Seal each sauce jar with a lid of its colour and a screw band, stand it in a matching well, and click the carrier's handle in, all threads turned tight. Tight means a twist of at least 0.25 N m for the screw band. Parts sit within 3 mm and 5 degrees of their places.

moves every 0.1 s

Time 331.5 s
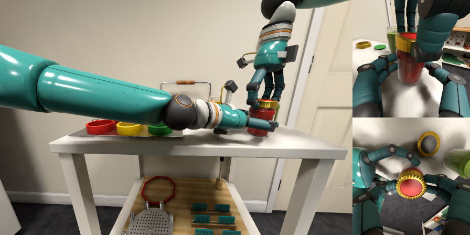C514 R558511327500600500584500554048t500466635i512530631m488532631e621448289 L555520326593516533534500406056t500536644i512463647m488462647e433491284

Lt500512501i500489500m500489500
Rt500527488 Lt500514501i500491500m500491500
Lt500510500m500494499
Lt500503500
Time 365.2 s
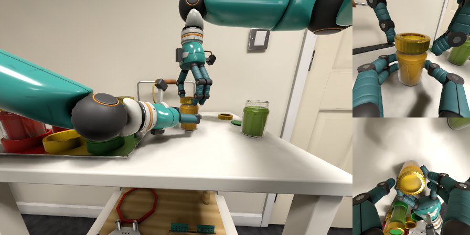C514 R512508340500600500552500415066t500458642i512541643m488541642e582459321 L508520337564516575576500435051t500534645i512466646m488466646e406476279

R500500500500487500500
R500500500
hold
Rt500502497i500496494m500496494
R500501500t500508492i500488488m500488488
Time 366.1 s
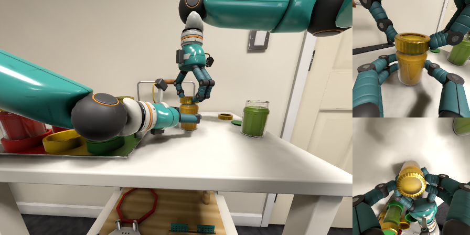C514 R512509340500600500556500417052t500465632i512533632m488534632e582460321 L508520337564516575576500435051t500534645i512466646m488466646e406476279

R500502500500504500500t500528496i500479496m500478496
R500503499500523500500t500531491i500475492m500474491
R500504499499544500500t500532487i500476486m500474485e502496499
R500504499499554500500t500531482
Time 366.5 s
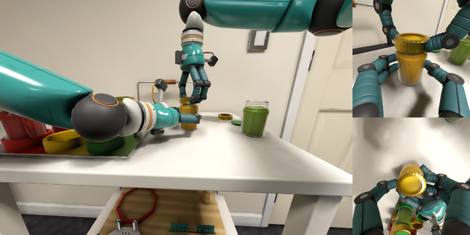C514 R512509340500600500527501404048t500466637i512531634m488532633e583459321 L508520337564516575576500435051t500534645i512465646m488466646e406476279

R499503500499557500500i500477487m500475486 Lt500457481i500537486
R499503500499557500500m500476488
R499502500498557500500
R500502500498557500500e499497500
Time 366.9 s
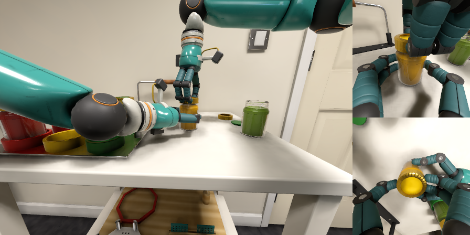C514 R512510340500600501447500415048t500467635i512532632m488533631e583459321 L508520337564516575576499435051t500534645i512465646m488466646e406476279

R499502500499557500500
R499501501499557500500
R500501501499557500500
R500501501500557500500e502496499 L500500500501500500500
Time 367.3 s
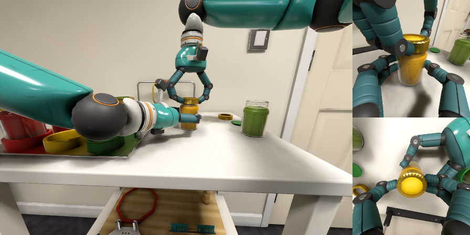C514 R512510339500600500402500482048t500467635i512532632m488533631e583458321 L508520337564516575576499435051t500534645i512465646m488466646e406476279

R500501501500558500500
R500501502500558500500
R501501502500557500500e502496499
R501502502500557500500
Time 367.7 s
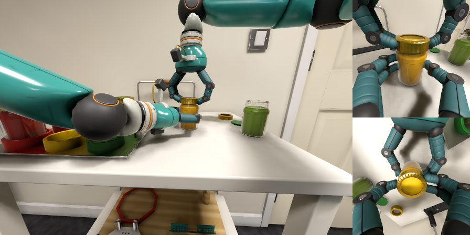C514 R512510339500600500420500561048t500467635i512532632m488533631e582456321 L508520338564516575576500435051t500534645i512466646m488466646e406476279

R502502501500557500500
R502502501500558500500
R502501501500558500500e502496499
R502501501500558500500
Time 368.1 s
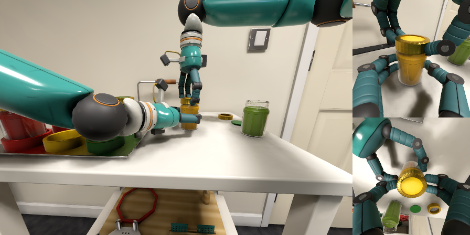C514 R512510339500600500491500600048t500467634i512532632m488533631e582455320 L508520337564516575576500435051t500534645i512466646m488466646e407476279

R502501501500556500500
R502501501500548500500
R502501501500537500500e502497500
R502501500500522500500 L498500500
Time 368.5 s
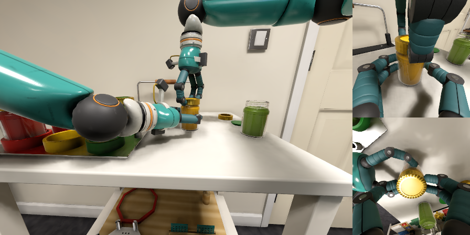C514 R511511340500600500556500583048t500467635i512531631m488533631e582454320 L509520337565516575575500434051t500534645i512466646m488466646e407476279

Rt500529486i500478491m500475490
Ri500479491m500476490
Rt500528487i500480492m500476491
Lt500466488i500529491m500529491
Rt500527488i500481493m500477491 Lt500488497i500510498m500510498
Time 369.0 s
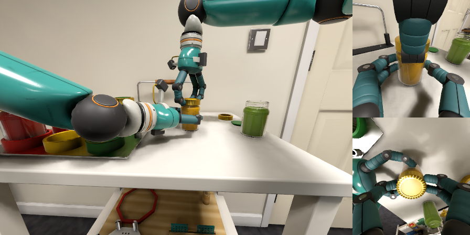C514 R511511340500600500561500579048t500467634i512530631m488533631e582454320 L509520337566516574575501434051t500534645i512466646m488466646e406476278

Lt500501500i500499500m500499500
Ri500482493m500478492 Lt500502500i500498500m500498500
Lt500502500i500496500m500496500
Lt500502500i500495500m500495500
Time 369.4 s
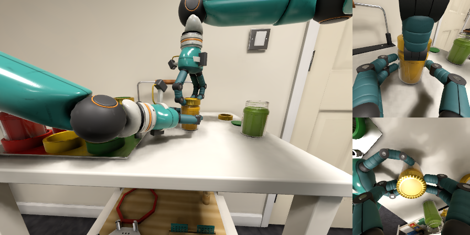C514 R512511340500600500562500578048t500467634i512530631m488533631e583454320 L508520337564516575576500435058t500538645i512463646m488463646e406476278

Lt500511500i500489500m500489500
Lt500512500
hold
Lt500503500m500497500
